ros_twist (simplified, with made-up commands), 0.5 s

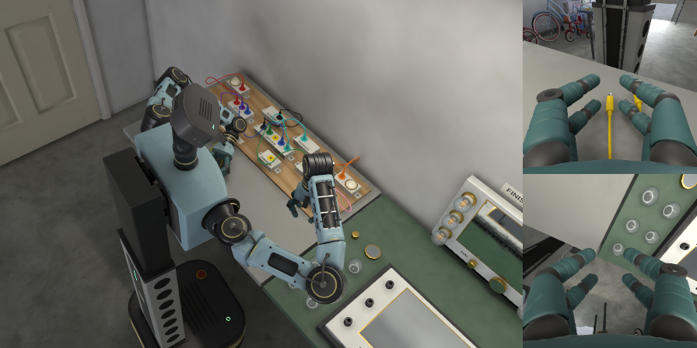R 317 -237 301, 0 0 -100, 58 -82 0, 31, tips 19 -24 131, 19 24 131, -19 24 131, -19 -24 131. L 242 196 49, -79 -56 -26, -58 81 0, 22, tips 19 19 131, 19 -19 131, -19 -19 131, -19 19 131. Base. Camera -298 -793 1500, 38 49 -79, 84 -54 7

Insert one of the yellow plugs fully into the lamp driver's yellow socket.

right_twist: {linear: {x: 0.000, y: 0.000, z: 0.000}, angular: {x: 0.00, y: 0.00, z: 0.00}}
right_gripper: {position: 0.031}
right_thumb: {thumb_x: 0.000, thumb_y: 0.000, thumb_z: 0.000}
right_index: {index_x: 0.000, index_y: 0.000, index_z: 0.000}
right_middle: {middle_x: 0.000, middle_y: 0.000, middle_z: 0.000}
right_ring: {ring_x: 0.000, ring_y: 0.000, ring_z: 0.000}
left_twist: {linear: {x: -0.011, y: -0.006, z: -0.031}, angular: {x: 0.00, y: -0.01, z: -0.01}}
left_gripper: {position: 0.022}
left_thumb: {thumb_x: 0.000, thumb_y: 0.000, thumb_z: 0.000}
left_index: {index_x: 0.000, index_y: 0.000, index_z: 0.000}
left_middle: {middle_x: 0.000, middle_y: 0.000, middle_z: 0.000}
left_ring: {ring_x: 0.000, ring_y: 0.000, ring_z: 0.000}
cmd_vel: {linear: {x: 0.000, y: 0.000}, angular: {z: 0.000}}
